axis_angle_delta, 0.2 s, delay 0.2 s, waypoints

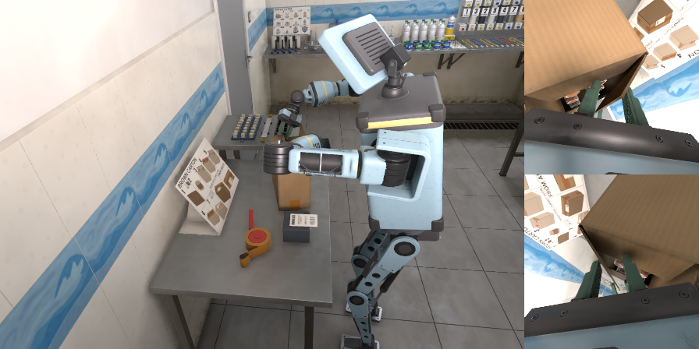R 495 -264 268, 15 76 -63, -71 -35 -61, 34. L 412 -68 264, 74 -39 -56, 68 42 61, 35. Base. Camera 75 1152 1044, 30 -77 -56, -95 -32 -7

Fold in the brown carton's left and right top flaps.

right position: -0.4 -0.4 -0.3; rotation: -0.42 0.91 0.01 15.8; gripper: 3.7
left position: -0.7 -0.5 -0.6; rotation: -0.32 0.95 -0.02 16.6; gripper: 3.5
base: 0.0 0.0 0.0
